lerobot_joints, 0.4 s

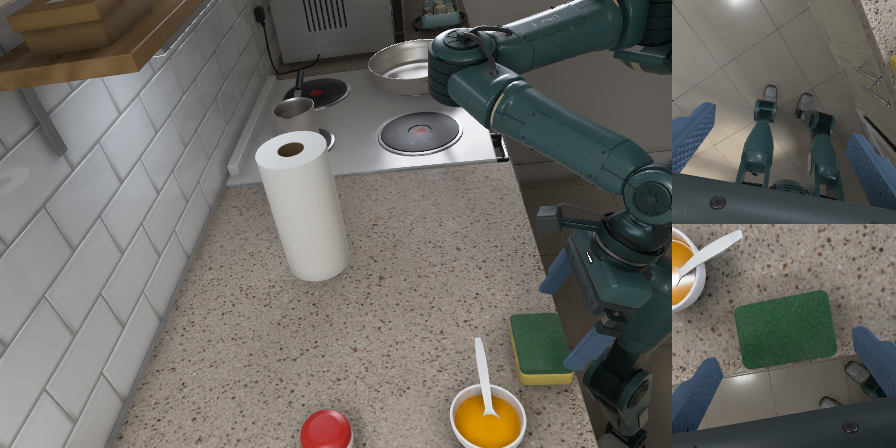R joints 90 26 -101 111 -111 95 -50, 436 -108 72, 28 -27 -92, -69 -73 1, 110. L joints 105 36 -85 110 107 -99 76, 393 114 238, 0 0 -100, 0 -100 0, 110. Torso joints 457. Camera 864 104 621, -42 -67 -62, -76 63 -17
{"right_j1.pos": 90.1, "right_j2.pos": 25.6, "right_j3.pos": -101.0, "right_j4.pos": 111.5, "right_j5.pos": -111.4, "right_j6.pos": 94.8, "right_j7.pos": -49.7, "right_grip.pos": 100, "left_j1.pos": 105.4, "left_j2.pos": 36.2, "left_j3.pos": -84.6, "left_j4.pos": 110.1, "left_j5.pos": 106.9, "left_j6.pos": -99.1, "left_j7.pos": 75.9, "left_grip.pos": 100, "t1.pos": 456.7}

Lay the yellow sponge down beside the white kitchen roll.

{"right_j1.pos": 86.3, "right_j2.pos": 26.1, "right_j3.pos": -103.8, "right_j4.pos": 107.6, "right_j5.pos": -115.4, "right_j6.pos": 91.1, "right_j7.pos": -49.8, "right_grip.pos": 100, "left_j1.pos": 105.4, "left_j2.pos": 36.2, "left_j3.pos": -84.6, "left_j4.pos": 110.1, "left_j5.pos": 106.9, "left_j6.pos": -99.1, "left_j7.pos": 75.9, "left_grip.pos": 100, "t1.pos": 456.7}
